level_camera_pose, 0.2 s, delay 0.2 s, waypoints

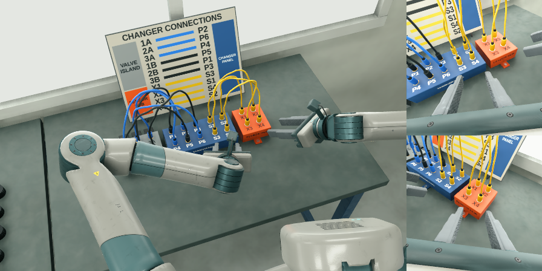R 199 965 758, -57 63 52, 68 0 74, 50. L 37 974 691, 4 63 77, 100 0 -5, 51. Base. Camera 1053, -3 80 60, 100 4 0
R550741440443563552568500574050 L509743423504563577600500495051 B500500500

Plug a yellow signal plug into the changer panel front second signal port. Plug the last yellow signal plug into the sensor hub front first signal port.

R550744442446569549568501574056 L509746422503569573600500495053
